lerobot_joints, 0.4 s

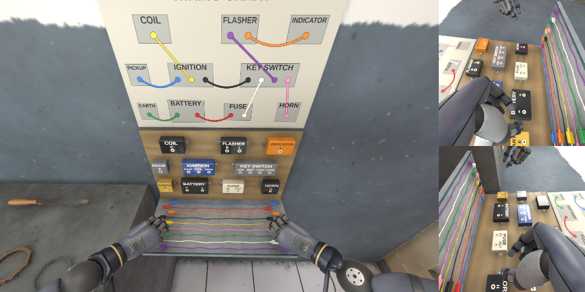R joints 23 73 -74 126 -66 -25 67, 431 -196 171, 81 3 -59, 20 93 31, 10, tips 15 29 125, 15 64 126, 6 43 74, -10 40 66, -22 39 59. L joints -18 55 -21 125 18 -8 -27, 432 194 164, 78 -4 -62, -23 91 -34, 9, tips 15 -30 125, 15 -64 126, 6 -44 74, -10 -41 66, -21 -39 60. Torso joints 818. Base. Head 0 39. Camera 136 -1 742, 78 -1 -62, -1 -100 0
{"right_j1.pos": 22.7, "right_j2.pos": 73.1, "right_j3.pos": -74.0, "right_j4.pos": 125.9, "right_j5.pos": -66.0, "right_j6.pos": -24.7, "right_j7.pos": 67.2, "right_grip.pos": 10, "right_thumb_x.pos": 14.6, "right_thumb_y.pos": 29.0, "right_thumb_z.pos": 124.7, "right_index_x.pos": 15.2, "right_index_y.pos": 64.0, "right_index_z.pos": 125.6, "right_middle_x.pos": 6.5, "right_middle_y.pos": 43.4, "right_middle_z.pos": 74.3, "right_ring_x.pos": -10.0, "right_ring_y.pos": 40.5, "right_ring_z.pos": 65.7, "right_little_x.pos": -21.6, "right_little_y.pos": 38.8, "right_little_z.pos": 59.4, "left_j1.pos": -18.4, "left_j2.pos": 54.5, "left_j3.pos": -21.4, "left_j4.pos": 124.8, "left_j5.pos": 18.2, "left_j6.pos": -8.4, "left_j7.pos": -27.4, "left_grip.pos": 10, "left_thumb_x.pos": 15.1, "left_thumb_y.pos": -29.6, "left_thumb_z.pos": 124.6, "left_index_x.pos": 15.4, "left_index_y.pos": -63.8, "left_index_z.pos": 125.5, "left_middle_x.pos": 6.3, "left_middle_y.pos": -43.7, "left_middle_z.pos": 74.3, "left_ring_x.pos": -9.6, "left_ring_y.pos": -40.5, "left_ring_z.pos": 66.0, "left_little_x.pos": -21.4, "left_little_y.pos": -39.0, "left_little_z.pos": 59.5, "t1.pos": 818.2, "forward.pos": 0.0, "left.pos": 0.0, "turn_left.pos": 0.0, "pan.pos": -0.5, "tilt.pos": 38.5}

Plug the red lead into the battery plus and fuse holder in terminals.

{"right_j1.pos": 21.1, "right_j2.pos": 73.8, "right_j3.pos": -74.0, "right_j4.pos": 126.2, "right_j5.pos": -64.9, "right_j6.pos": -26.9, "right_j7.pos": 69.7, "right_grip.pos": 10, "right_thumb_x.pos": 14.6, "right_thumb_y.pos": 29.1, "right_thumb_z.pos": 124.7, "right_index_x.pos": 14.5, "right_index_y.pos": 64.2, "right_index_z.pos": 125.6, "right_middle_x.pos": 6.4, "right_middle_y.pos": 43.4, "right_middle_z.pos": 73.9, "right_ring_x.pos": -10.0, "right_ring_y.pos": 40.4, "right_ring_z.pos": 65.8, "right_little_x.pos": -21.4, "right_little_y.pos": 38.9, "right_little_z.pos": 59.5, "left_j1.pos": -18.4, "left_j2.pos": 54.5, "left_j3.pos": -21.4, "left_j4.pos": 124.8, "left_j5.pos": 18.2, "left_j6.pos": -8.4, "left_j7.pos": -27.4, "left_grip.pos": 9, "left_thumb_x.pos": 15.4, "left_thumb_y.pos": -29.6, "left_thumb_z.pos": 124.7, "left_index_x.pos": 15.0, "left_index_y.pos": -63.6, "left_index_z.pos": 125.6, "left_middle_x.pos": 6.3, "left_middle_y.pos": -43.7, "left_middle_z.pos": 74.3, "left_ring_x.pos": -9.7, "left_ring_y.pos": -40.6, "left_ring_z.pos": 66.0, "left_little_x.pos": -21.3, "left_little_y.pos": -39.0, "left_little_z.pos": 59.6, "t1.pos": 818.2, "forward.pos": -0.2, "left.pos": 0.0, "turn_left.pos": 0.0, "pan.pos": -0.4, "tilt.pos": 38.5}
